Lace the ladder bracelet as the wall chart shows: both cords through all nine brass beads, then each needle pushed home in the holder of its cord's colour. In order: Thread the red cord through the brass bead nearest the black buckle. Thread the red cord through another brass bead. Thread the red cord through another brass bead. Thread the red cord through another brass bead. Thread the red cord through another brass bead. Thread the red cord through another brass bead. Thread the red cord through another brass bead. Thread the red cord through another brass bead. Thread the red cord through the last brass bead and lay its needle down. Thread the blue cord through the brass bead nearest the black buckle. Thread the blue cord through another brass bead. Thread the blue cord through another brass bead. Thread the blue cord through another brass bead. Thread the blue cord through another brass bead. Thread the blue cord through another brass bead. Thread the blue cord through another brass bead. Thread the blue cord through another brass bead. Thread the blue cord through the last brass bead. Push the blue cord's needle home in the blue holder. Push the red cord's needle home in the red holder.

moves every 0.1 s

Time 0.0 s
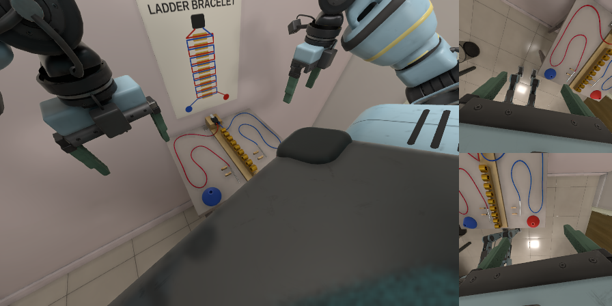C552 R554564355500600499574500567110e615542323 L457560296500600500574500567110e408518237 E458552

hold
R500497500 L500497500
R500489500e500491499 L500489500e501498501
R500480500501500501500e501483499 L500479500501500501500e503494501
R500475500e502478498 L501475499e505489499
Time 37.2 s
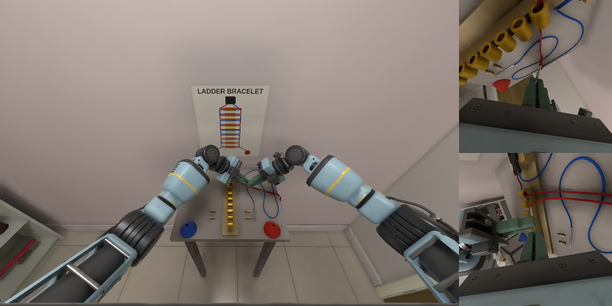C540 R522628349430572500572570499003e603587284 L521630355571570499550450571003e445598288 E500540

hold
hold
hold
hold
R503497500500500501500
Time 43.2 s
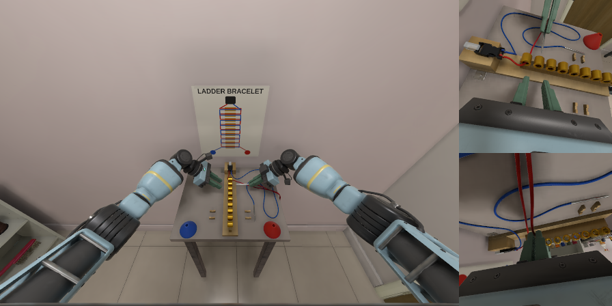C540 R525644361429571499500499400003e589587291 L493643363571570499499500400026e430595290 E500540

hold
hold
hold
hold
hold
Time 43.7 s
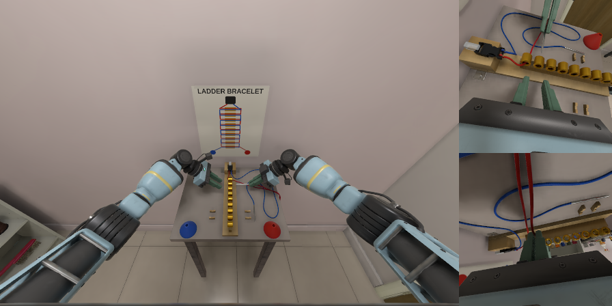C540 R525644361429571499500499400003e589587291 L493642363571570499499500400026e430595290 E500540

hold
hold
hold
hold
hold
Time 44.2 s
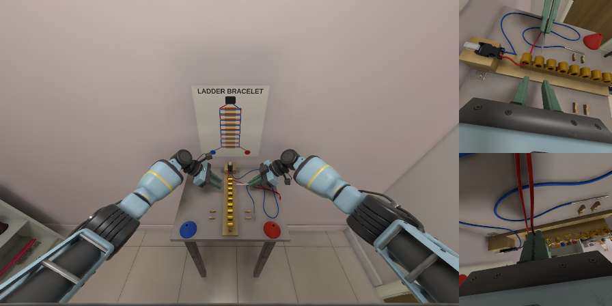C540 R525644361429571499500499400003e589587291 L493642363571570499499500400026e430595290 E500540

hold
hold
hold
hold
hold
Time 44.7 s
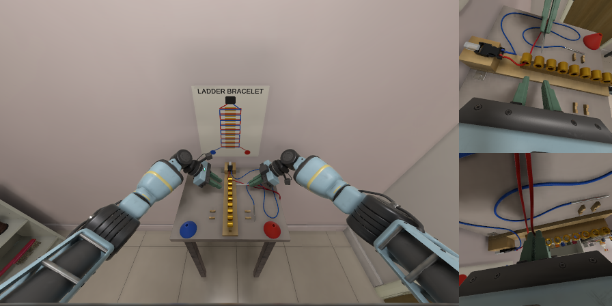C540 R525644361429571499500499400003e589587291 L493642363571570499499500400026e430595290 E500540

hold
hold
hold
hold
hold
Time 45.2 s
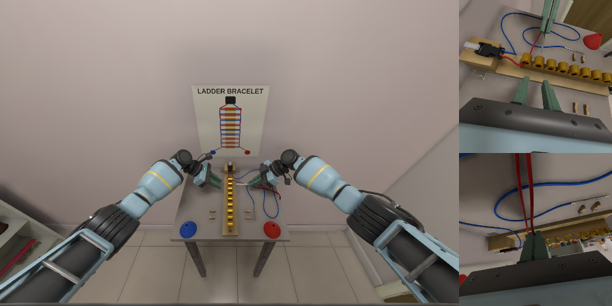C540 R525644361429571499500499400003e589587291 L493642363571570499499500400026e430595290 E500540

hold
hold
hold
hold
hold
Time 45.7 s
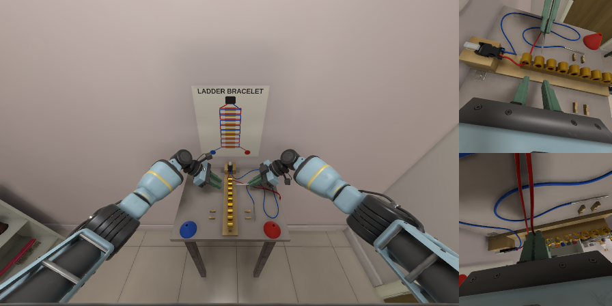C540 R525644361429571499500499400003e589587291 L493642363571570499499500400026e430595290 E500540

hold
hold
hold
R498500501 L501500500
R496500501 L503500501
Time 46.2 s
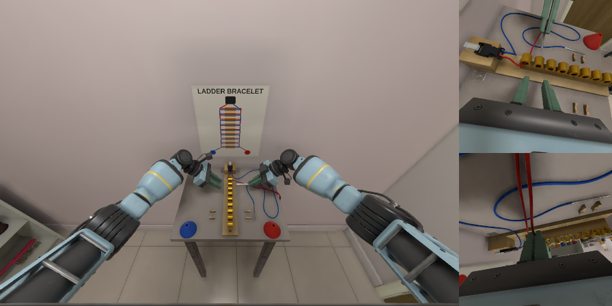C540 R525644362429571499500499400003e588587291 L493643363571570499499500400026e430595290 E500540

R492500501 L505499501
R489500501 L506499500
R485500501 L505500500
R482500500 L504500500
R482500500
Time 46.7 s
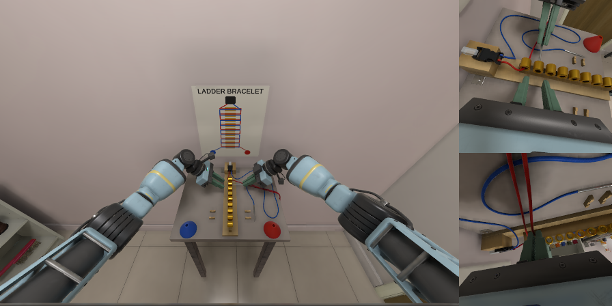C540 R517644362429571499500499400003e584587292 L495642363571570499499500400026e432594290 E500540

R481500500 L501500500
R482500500
R483500500
R488499500
R492499500
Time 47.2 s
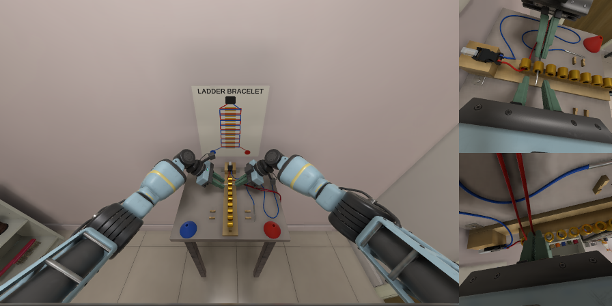C540 R509644362429571499500499400003e578587294 L496642363571570499499500400026e432594290 E500540

hold
hold
hold
R500500500
L500500500500500500474
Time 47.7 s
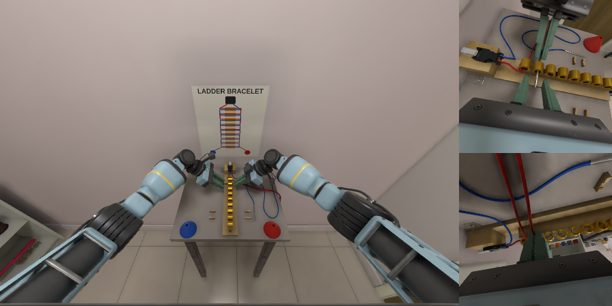C540 R508644362429571499500499400003e578587294 L496642363571570499499500400026e432594290 E500540

hold
hold
hold
hold
hold
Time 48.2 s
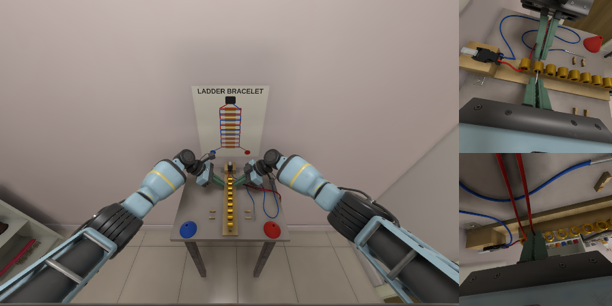C540 R508644362429571499500499400003e578587294 L496642363571570499499500400003e432594290 E500540

hold
hold
R500500500500500500522
hold
hold
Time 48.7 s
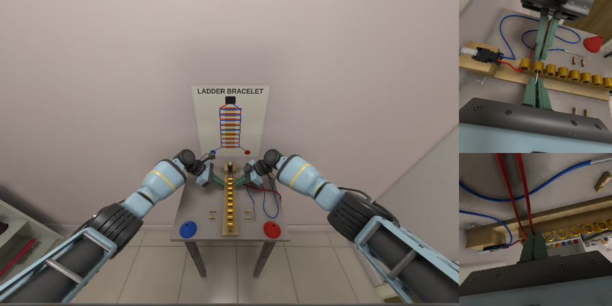C540 R508644362429571499500499400003e578587294 L496642363571570499499500400003e432594290 E500540

hold
hold
hold
hold
R501498500 L496500500
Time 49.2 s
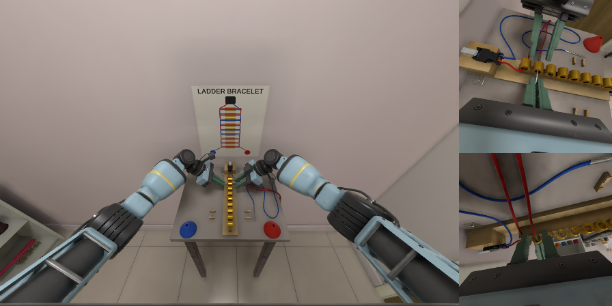C540 R508644362429571499500499400025e578587294 L496642363571570499499500400003e432594290 E500540

R503495500 L490500500
R506490500 L480499500
R509486498501499500500 L471499499
R513483495503497500500e523493497 L461498496499499501500e471501493
R517481492505496500500 L452496492499498503500
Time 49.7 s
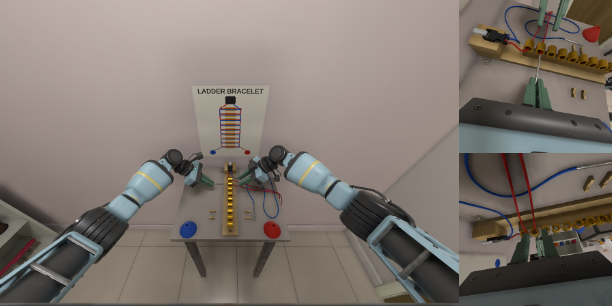C540 R513637361429571500503502400025e585585293 L480642362570571500501499400003e423595288 E500540

R519482489506495500500 L445493489499497506500
R518486487506493499500 L442491485498496507500
R514490489505494499500 L440490483498495508500
R509493493504496500500 L439489482498495509500
R505497496 L438489482498495509500
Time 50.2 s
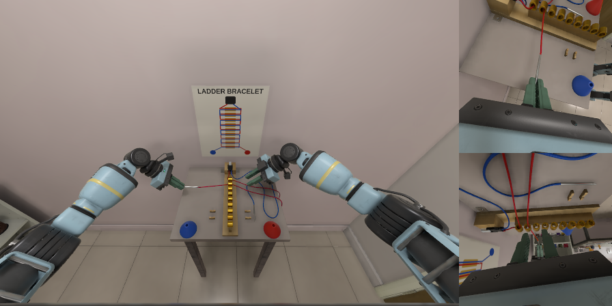C540 R521631356430571500512511401025e597584289 L448636354558581504510498401003e399595278 E500540

L439489482498495509500
L439489483498495509500
L439489482498495509500e465482478
L439488482498495509500
L439488482498495508500
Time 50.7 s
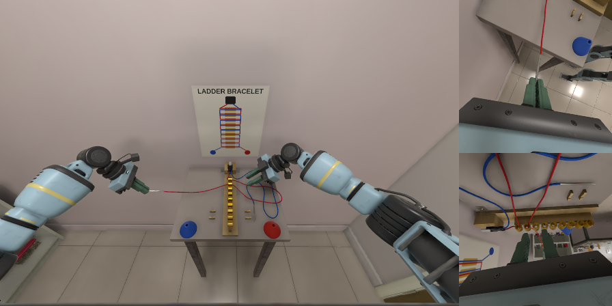C540 R521630355430571500512511401025e598584289 L414630344544590506520497402003e380587266 E500540

L439488482499495509500
L439488482499495509500
L438488482498494509500
L438489482498494509500
L438488482498495509500
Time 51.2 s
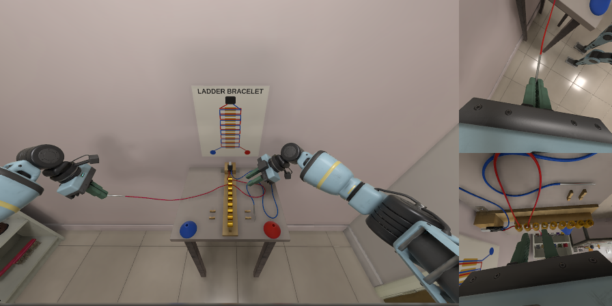C540 R521630355430571500512511401025e598584289 L380624334527596508531499405003e367577254 E500540

L439488482498495509500
L439488482498494509500
L438488482498494509500
L439488482499495509500
L438487482499495510500
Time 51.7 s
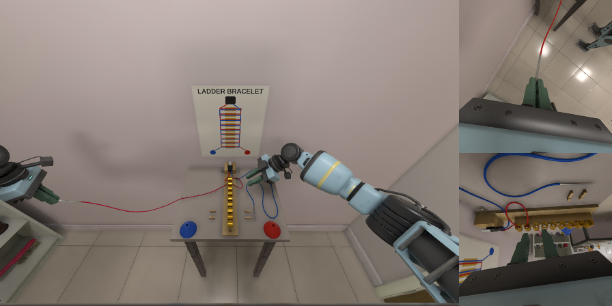C540 R521630355430571500512511401025e598584289 L346617324510599507540502408003e361567247 E500540

L438487482498495510500
L438487482498494509500
L441488482498495508500
L445489484499496508500
L454492488499497506500
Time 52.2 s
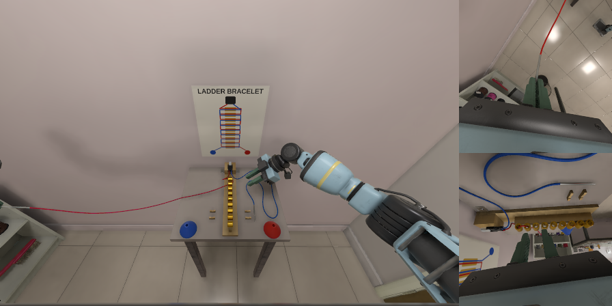C540 R521630355430571500512511401025e598584289 L315611315495600504548506412003e361562248 E500540

L464494491499498504500
L476497495500499503500
L486499498
L494499499
hold
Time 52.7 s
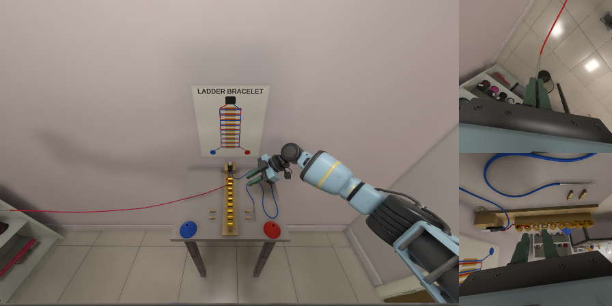C540 R521630355430571500512511401025e598584289 L305609313492600504549507413003e363560255 E500540

L500500500
hold
hold
L508501501499499499500
L517502502499497498500
